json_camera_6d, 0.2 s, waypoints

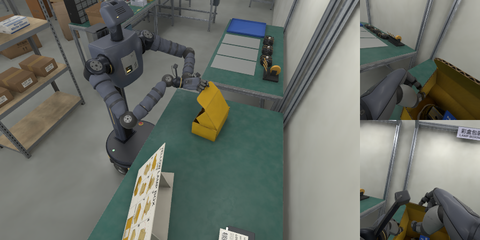R 142 -198 1224, 69 28 67, 72 -13 -69, 27, tips 15 17 124, 15 76 126, 6 43 74, -10 40 66, -21 39 59. L 223 -141 1338, 45 89 0, -82 42 -40, 0, tips 16 -40 124, 17 -54 125, 6 -45 63, -10 -43 56, -22 -42 51. Base. Camera 1797, 2 -69 -72
{"right": {"position": [0.142, -0.198, 1.224], "rotation": [0.102, -0.953, 0.287, 0.717, -0.130, -0.685], "gripper": 0.027, "thumb": [0.015, 0.017, 0.124], "index": [0.015, 0.076, 0.126], "middle": [0.006, 0.043, 0.074], "ring": [-0.010, 0.040, 0.066], "little": [-0.021, 0.039, 0.059]}, "left": {"position": [0.223, -0.141, 1.338], "rotation": [0.359, -0.183, -0.915, -0.815, 0.416, -0.403], "gripper": 0.000, "thumb": [0.016, -0.040, 0.124], "index": [0.017, -0.054, 0.125], "middle": [0.006, -0.045, 0.063], "ring": [-0.010, -0.043, 0.056], "little": [-0.022, -0.042, 0.051]}, "base": [0.000, 0.000, 0.000]}

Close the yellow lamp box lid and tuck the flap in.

{"right": {"position": [0.131, -0.182, 1.247], "rotation": [0.100, -0.960, 0.263, 0.739, -0.105, -0.665], "gripper": 0.027, "thumb": [0.015, 0.017, 0.124], "index": [0.015, 0.075, 0.125], "middle": [0.006, 0.044, 0.073], "ring": [-0.010, 0.041, 0.066], "little": [-0.021, 0.040, 0.059]}, "left": {"position": [0.221, -0.136, 1.338], "rotation": [0.365, -0.169, -0.915, -0.825, 0.397, -0.402], "gripper": 0.000, "thumb": [0.013, -0.065, 0.112], "index": [0.022, -0.025, 0.109], "middle": [0.006, -0.045, 0.063], "ring": [-0.010, -0.041, 0.057], "little": [-0.022, -0.042, 0.050]}, "base": [0.000, 0.000, 0.001]}
